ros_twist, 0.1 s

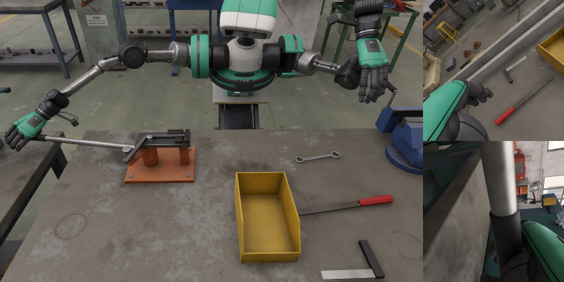R 486 -877 49, 11 -71 -70, 98 -5 20, 21, tips 15 29 124, 21 65 125, 4 65 125, -12 65 122, -27 68 109. L 568 264 326, 0 0 -100, -100 0 0, 96, tips 15 12 123, 21 -106 124, 4 -106 125, -13 -107 122, -28 -104 102. Camera 1269 -168 707, -77 1 -64, 1 100 0

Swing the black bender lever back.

right_twist: {linear: {x: 0.000, y: 0.000, z: 0.000}, angular: {x: 0.00, y: 0.00, z: 0.00}}
right_gripper: {position: 0.006}
right_thumb: {thumb_x: 0.000, thumb_y: 0.000, thumb_z: 0.000}
right_index: {index_x: 0.000, index_y: 0.000, index_z: 0.000}
right_middle: {middle_x: 0.000, middle_y: 0.000, middle_z: 0.000}
right_ring: {ring_x: 0.000, ring_y: 0.000, ring_z: 0.000}
right_little: {little_x: 0.000, little_y: 0.000, little_z: 0.000}
left_twist: {linear: {x: 0.000, y: 0.000, z: 0.000}, angular: {x: 0.00, y: 0.00, z: 0.00}}
left_gripper: {position: 0.096}
left_thumb: {thumb_x: 0.000, thumb_y: 0.000, thumb_z: 0.000}
left_index: {index_x: 0.000, index_y: 0.000, index_z: 0.000}
left_middle: {middle_x: 0.000, middle_y: 0.000, middle_z: 0.000}
left_ring: {ring_x: 0.000, ring_y: 0.000, ring_z: 0.000}
left_little: {little_x: 0.000, little_y: 0.000, little_z: 0.000}
